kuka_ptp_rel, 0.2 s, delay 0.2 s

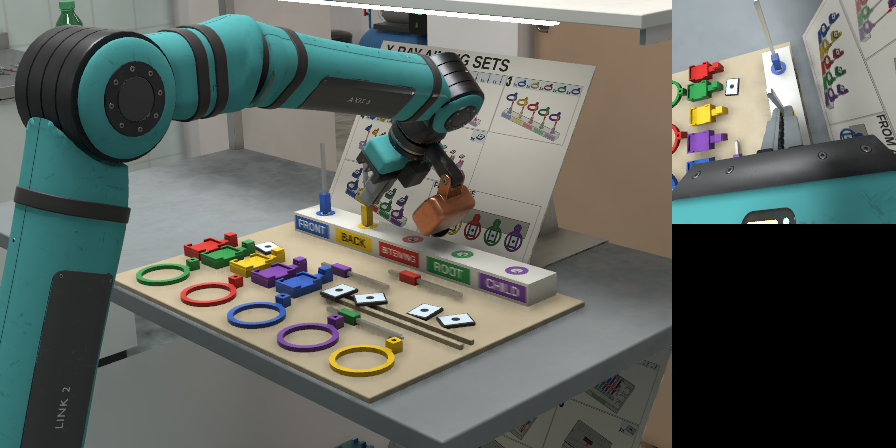R joints -27 15 90 43 74 85, 667 480 87, -23 62 -75, 94 35 0, 4. Camera 92 -961 545, 32 90 -31, 94 -35 -4

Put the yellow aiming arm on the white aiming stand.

GRIP(19.7)
